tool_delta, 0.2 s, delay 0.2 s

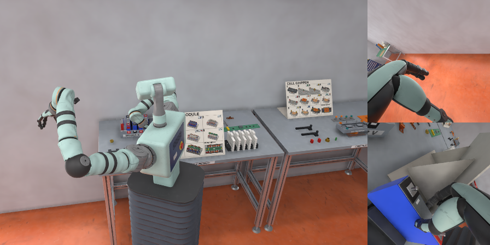R -165 1178 1705, 6 97 -25, 98 0 21, 12, tips 14 23 105, 15 56 106, 6 37 54. L -544 760 1159, 0 100 0, 95 0 -30, 81, tips 13 10 103, 18 -89 104, 3 -90 105. Base. Camera 1287, 2 52 85, 100 -4 0

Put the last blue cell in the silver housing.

R498503421500500500488t501520494i501480493m500501498 L499501500500500500500
